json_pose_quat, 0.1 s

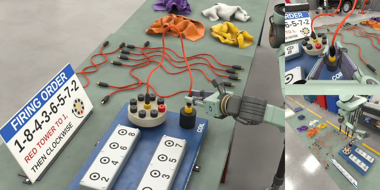R 439 501 159, 85 -39 -35, -41 -91 0, 16. Base. Camera 124 1543 911, 35 -74 -57, -90 -43 0
{"arm": {"position": [0.439, 0.501, 0.159], "rotation": [0.121, 0.803, -0.172, 0.558], "gripper": 0.016}, "base": [0.000, 0.000, 0.000]}

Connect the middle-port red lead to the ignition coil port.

{"arm": {"position": [0.439, 0.501, 0.156], "rotation": [0.123, 0.806, -0.171, 0.554], "gripper": 0.000}}
